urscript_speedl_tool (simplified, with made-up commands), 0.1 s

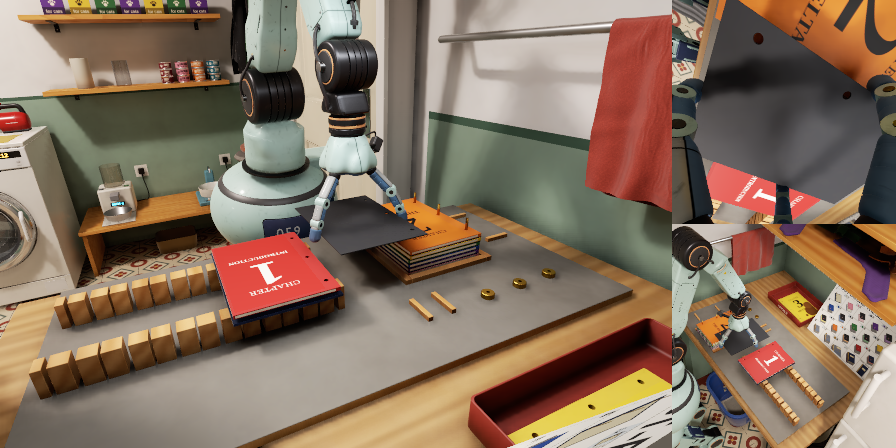R 12 270 642, -1 100 0, 40 0 -91, 142, tips 0 -88 143, 81 45 140, -81 44 140. Base. Camera 363, -2 40 92, 100 4 0

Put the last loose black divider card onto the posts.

speedl(in_tool([0.231, -0.043, 0.001, 0.02, -0.02, -0.04]), a=5)
rq_move(0)
set_thumb([0.000, 0.000, 0.000])
set_index([0.000, 0.000, 0.000])
set_middle([0.000, 0.000, 0.000])
set_base([0.000, 0.000, 0.00])
